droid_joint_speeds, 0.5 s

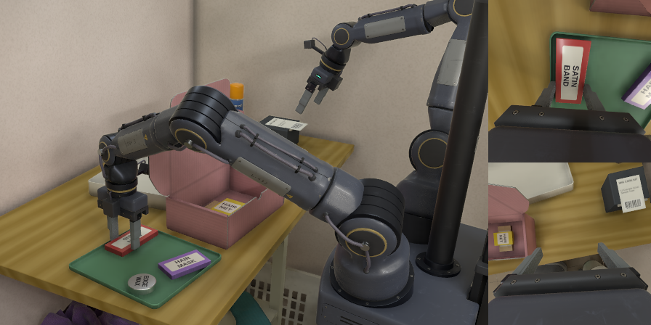R joints -11 0 -18 106 -19 48 -4, 450 -321 1081, 41 1 -91, 4 -100 0, 110. L joints 15 55 18 66 -39 64 -75, 601 269 861, 0 0 -100, -100 -2 0, 55. Torso joints 511. Base. Camera -207 1039 1504, 50 -78 -38, -83 -55 4

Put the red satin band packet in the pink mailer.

[0.00, 0.00, 0.00, 0.00, 0.00, 0.00, 0.00, 0.00, 0.01, -0.35, 0.04, 0.28, 0.08, 0.09, 0.02, 0.53, 0.000, 0.000, 0.000, 0.000]
